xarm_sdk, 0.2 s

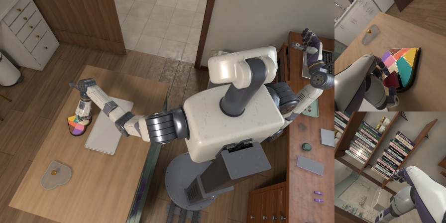R 348 -491 467, 87 48 9, 48 -88 3, 96, tips 15 -12 123, 21 106 124, 4 106 125, -13 107 122, -28 104 102. L 437 603 34, 0 -1 -100, 77 -64 0, 18, tips 17 -24 107, 17 -69 108, 6 -45 63, -10 -43 56, -22 -42 51. Base. Camera -196 283 1164, 43 -12 -90, -26 -97 1
right.set_servo_cartesian([347.6, -491.3, 467.4, 19.7, -84.7, -171.0])
right.set_gripper_position(850)
right.move_thumb(14.9, -12.0, 123.1)
right.move_index(21.1, 105.6, 124.2)
right.move_middle(3.9, 106.3, 125.3)
right.move_ring(-12.5, 106.7, 121.6)
right.move_little(-28.1, 104.4, 102.2)
left.set_servo_cartesian([437.3, 603.0, 33.7, 179.8, 0.3, 50.3])
left.set_gripper_position(161)
left.move_thumb(16.7, -23.8, 106.5)
left.move_index(17.0, -68.8, 107.9)
left.move_middle(6.4, -45.2, 62.6)
left.move_ring(-10.3, -43.0, 55.6)
left.move_little(-22.0, -41.7, 50.7)
base.move(0.0, 0.0, 0.0)

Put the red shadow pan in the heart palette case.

right.set_servo_cartesian([346.8, -491.4, 467.6, 19.6, -84.6, -170.8])
left.set_servo_cartesian([437.7, 603.2, 27.7, 179.5, 0.1, 51.7])
left.set_gripper_position(25)
left.move_thumb(17.5, -28.5, 104.4)
left.move_index(18.1, -61.7, 105.3)
left.move_middle(6.4, -44.8, 63.0)
left.move_ring(-10.5, -43.3, 55.5)
left.move_little(-21.5, -41.7, 50.6)
base.move(-0.1, 0.0, 0.0)
